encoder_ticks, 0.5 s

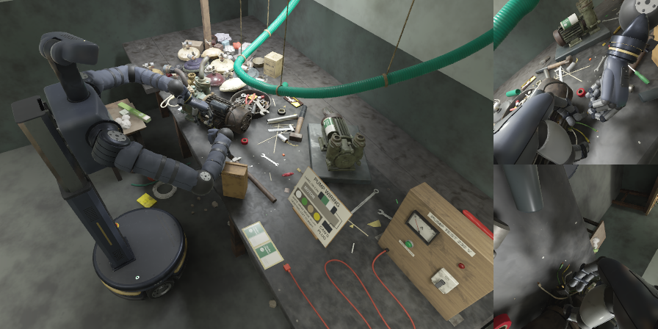R joints 54 36 -70 85 99 -47 -145, 587 -41 847, 70 53 -48, -72 57 -40, 29, tips 15 25 124, 23 69 125, 6 69 125, -10 40 66, -21 39 60. L joints 66 35 -76 109 48 -65 53, 528 33 917, -5 -13 -99, -91 41 -1, 36, tips 15 -21 124, 23 -72 125, 6 -72 126, -10 -40 66, -21 -39 60. Torso joints 690. Base. Camera 33 -1117 1932, 37 57 -73, 83 -55 0
2657,2453,1257,3018,3179,1516,403,29,15,25,124,23,69,125,6,69,125,-10,40,66,-21,39,60,2798,2449,1186,3291,2594,1303,2650,36,15,-21,124,23,-72,125,6,-72,126,-10,-40,66,-21,-39,60,690,0,0,2048

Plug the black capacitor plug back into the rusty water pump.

2649,2445,1207,3042,3076,1575,312,29,15,25,124,23,69,125,6,69,125,-10,40,66,-21,39,60,2798,2449,1186,3290,2593,1304,2649,36,15,-21,124,23,-73,125,6,-72,126,-10,-41,65,-21,-39,60,691,0,0,2048
